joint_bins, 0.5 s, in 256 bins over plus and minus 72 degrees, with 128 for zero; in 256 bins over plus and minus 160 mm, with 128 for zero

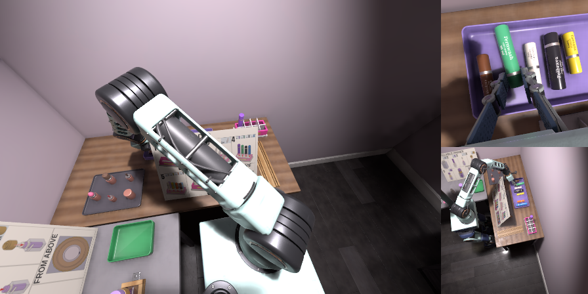R joints -46 58 -4 83 -34 34 -113, 550 352 37, 38 -15 -92, 4 -98 17, 27. Torso joints 407. Base. Head -10 54. Camera -8 122 734, 58 -10 -81, -17 -98 0

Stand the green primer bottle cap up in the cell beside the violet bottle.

134 116 135 128 134 142 121 0 128 128 128 128 128 128
